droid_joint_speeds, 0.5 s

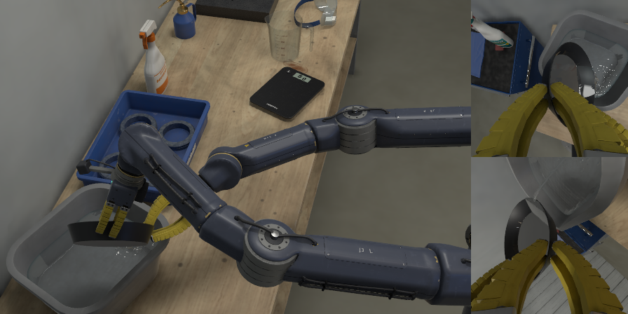R joints 83 -18 -84 37 -82 27 -83, 771 387 238, 40 85 -35, -71 5 -70, 4. L joints 107 35 -97 53 -144 112 5, 800 480 341, 27 38 -88, 48 -85 -22, 3. Camera 15 1159 1554, 38 -59 -71, -86 -50 -5

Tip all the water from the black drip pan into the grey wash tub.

[-0.16, 0.13, 0.14, 0.20, 0.07, -0.31, 0.31, 1.00, 0.08, -0.41, -0.44, -0.35, 0.02, 0.05, -0.27, 1.00]
